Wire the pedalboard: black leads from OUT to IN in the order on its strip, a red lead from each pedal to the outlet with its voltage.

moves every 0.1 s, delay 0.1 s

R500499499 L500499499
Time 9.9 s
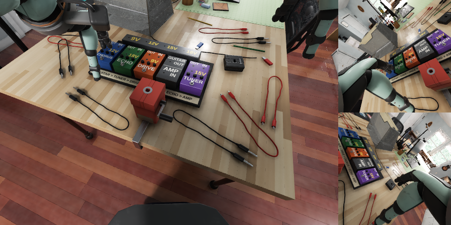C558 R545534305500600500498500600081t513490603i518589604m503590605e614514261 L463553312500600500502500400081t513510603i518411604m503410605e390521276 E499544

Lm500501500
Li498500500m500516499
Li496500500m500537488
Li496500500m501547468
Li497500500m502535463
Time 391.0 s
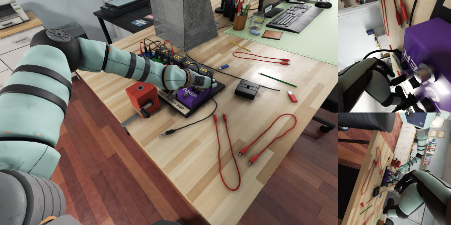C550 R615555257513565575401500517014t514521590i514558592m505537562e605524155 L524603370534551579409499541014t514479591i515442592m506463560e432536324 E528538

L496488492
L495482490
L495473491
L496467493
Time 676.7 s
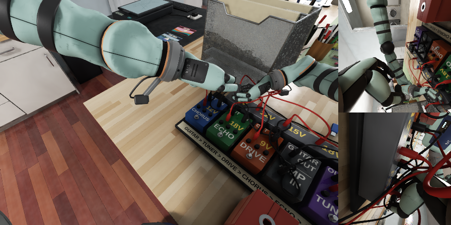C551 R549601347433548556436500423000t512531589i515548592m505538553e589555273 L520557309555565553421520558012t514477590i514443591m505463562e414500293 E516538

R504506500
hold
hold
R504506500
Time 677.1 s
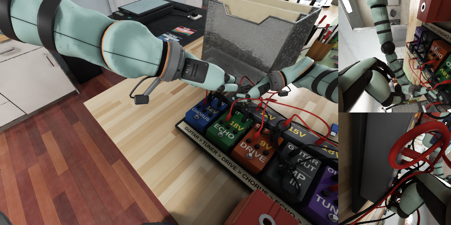C551 R549602347433548556436500423000t512531589i515548592m505538552e588556273 L520557309555565553421520558012t514477590i514443591m505463562e414500293 E516538

hold
hold
R502504499
R500501498
R500499498
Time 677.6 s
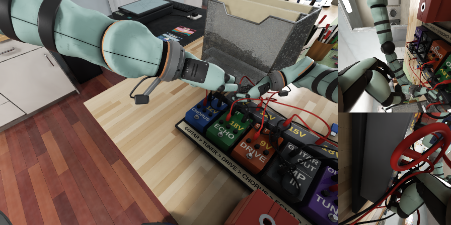C551 R548602347433548556436500423000t513531589i515548592m505538552e589556273 L520557309555565553421520558012t514477590i514443591m505463562e414500293 E516538

R500497498
R500496498
R500496498t505524483i506475480
hold
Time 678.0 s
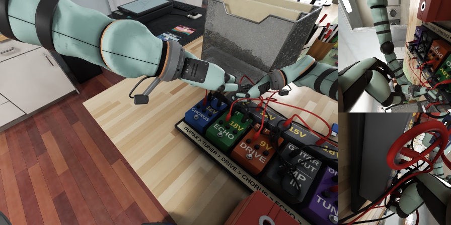C551 R548601346433548556436500423000t514531589i515548592m505538552e590554272 L520557309555565553421520558012t514477590i514443591m505463562e413500292 E516538

hold
Rt504522485i505477482m500500501
Rt502511494i502488491m500499504
Rt501497499i500502498m500500505
Rt500492502i499508500m500499507
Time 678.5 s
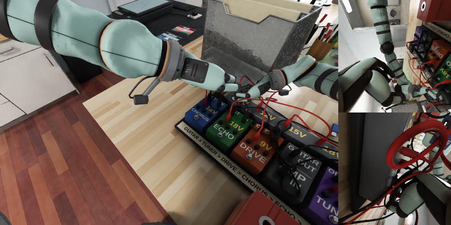C551 R548601346433548557436500423001t515530590i517549592m505537556e590554271 L520557308555565553421520558012t514477590i514443591m505463562e413500292 E516538

R500498498t500491502i498508500m500499506
Rt499493501i498508500m500500505
Rt500497500i499503500m500500502
Rt500500499m500500502
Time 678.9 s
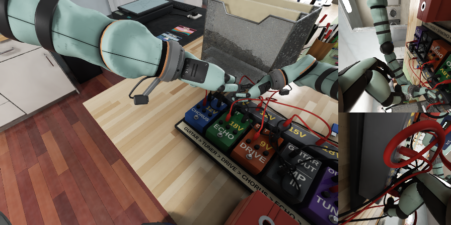C551 R548601346433548557436500423013t514522591i514558592m505536561e590554271 L520557308555565553421519558012t514477590i514443591m505463562e413500292 E516538

R500498497i499499500
R502496496
R506492493i500499500
R510488488
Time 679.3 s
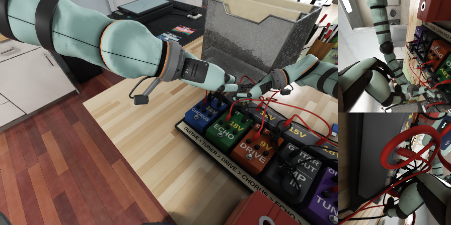C551 R549600345433548557436501423012t515522590i514557592m505536563e591553271 L520557308555565553421520558012t514477590i514443591m505463562e413500292 E516538

R515484485i500499500
R518481483
R517476483e516482488
R515471485e513480488
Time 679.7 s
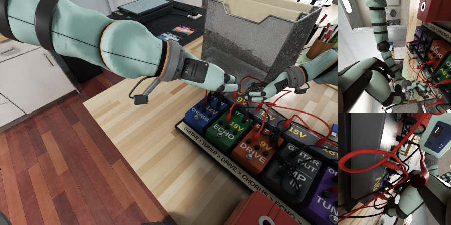C551 R556593340433548557435501424011t515522590i514556592m505536563e599548265 L520557308555565553421520558012t514477590i514443591m505463562e413500292 E516538

R512467488e510481489
R509464490e507482491
R507468492e504485493
R504477494
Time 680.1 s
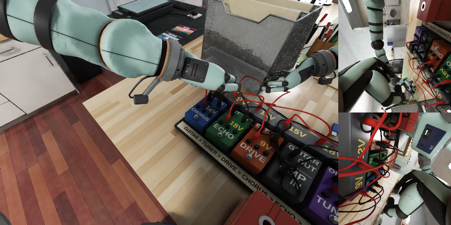C551 R561577335433548557435501424011t515522590i514556592m505536563e605536258 L520557308555565553421519558012t514477590i514443591m505463562e413500292 E516538

R502487496
hold
hold
R499498499
hold
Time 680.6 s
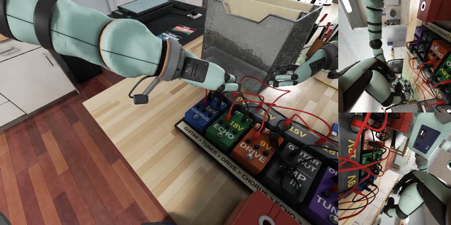C551 R562574334433548557436500423011t515522590i514556592m505536563e606534257 L520557308555565553421519558012t514477590i514443591m505463562e413500292 E516538

R501497496 L498497499499500500500
R504497493 L494496500497502499500
R508495487 L486493502493505498500
R513492480 L476490505490507497500
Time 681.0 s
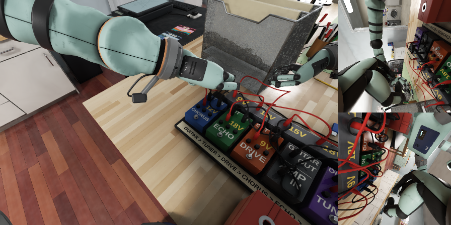C551 R563574333433548557436501423011t515522590i514556592m505536563e607534256 L519556308556566551422521558012t514477590i514443591m505463562e410502292 E516538

R519489473t499494500i499506500 L466487509487509496500t499506501i499494500
R525486467t499489501i499511500 L458485511485511496500t499512502i499489500
R529485463t498485504i498516504 L454484511484512495500t499515504i499485504
R531485461t499484509i499517510 L452485510485511495500t499516509i499483511
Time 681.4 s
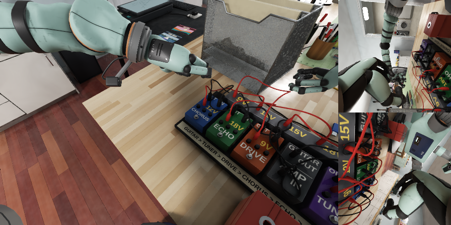C551 R572570322433548557435501424019t514517590i514562592m505536563e615530244 L506551312564571530431536563020t514483591i514438592m505463562e394522292 E516538

R531485460t499488510i500510509e513492466 L452487511488509496500t500512509
R530485461i501506506e510492468 L452490511491507497500t500507506
R530485461t500497503i500502502e508493469 L451493511494505498500
R530485461t500498501e507497469 L449496511t499502501
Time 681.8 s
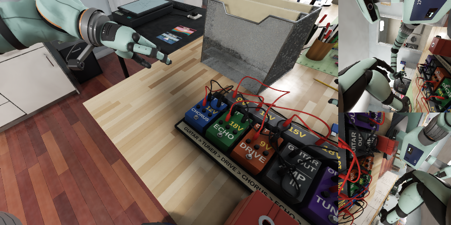C551 R585564305433547557435501424043t513501601i513578602m505536563e621527228 L485547316571570508442551563045t513499601i512421602m505463562e384528286 E516538

R530485462 L449498510501500500500
R530485462 L450501509504497501500t500501500
R527486465 L451503508507495503500
R523488470 L451505508510493504500
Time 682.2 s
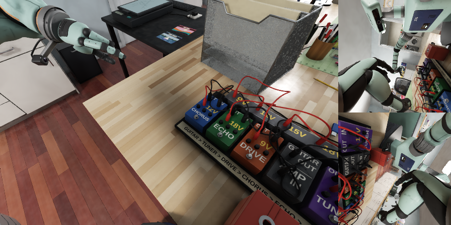C551 R599558288433548557435501424046t513499602i512579603m505536563e624525213 L463546321571570508442551563046t513501602i513421603m505463562e377527276 E516538

R517490478 L453508508513490504500
R511493485 L454510507516488505500
R506496492 L458511506516489505500
R502498496 L466510504514490505500
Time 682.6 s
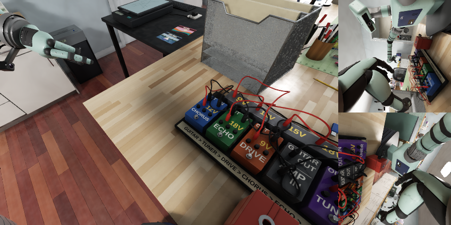C551 R607554279433548557436501424046t513499602i512579603m505536563e624526205 L442550326564570532430535563046t513500601i513421603m505463562e371525262 E516538

R500499499 L476507503511492504500
L485504502508494503500e497501488
L491502501
L496500499502499500500
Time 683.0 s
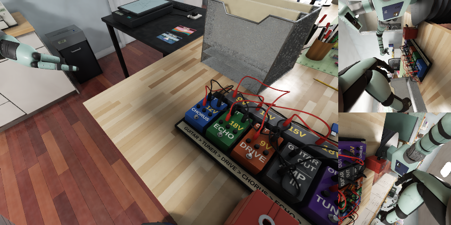C551 R607554278433548557436501423046t513499602i512579603m505536563e624526205 L430554329555566551421521558046t513500601i513421603m505463562e369524252 E516538

hold
hold
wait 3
R500499500
hold
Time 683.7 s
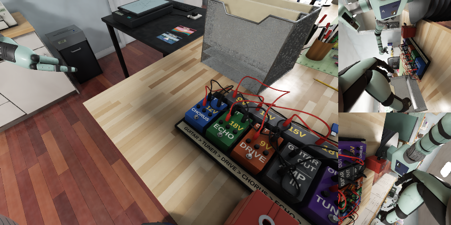C551 R607554278433548557436501423046t513499602i512579603m505536563e624526206 L429554329555565553421520558046t513500601i513421603m505463562e369524251 E516538

hold
hold
hold
hold
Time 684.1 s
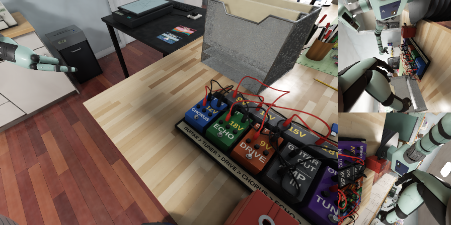C551 R608554278433548557436501423046t513499602i512579603m505536563e624526206 L429554329555565553421520558046t513500601i513421603m505463562e369524251 E516538

hold
hold
hold
hold
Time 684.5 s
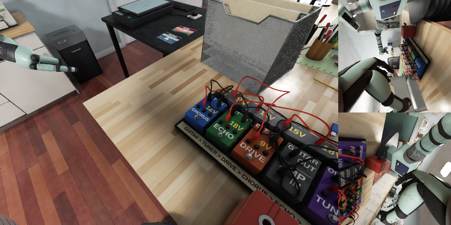C551 R608554278433548557436501423046t513499602i512579603m505536563e624526206 L429554329555565553421520558046t513500601i513421603m505463562e369524251 E516538

done
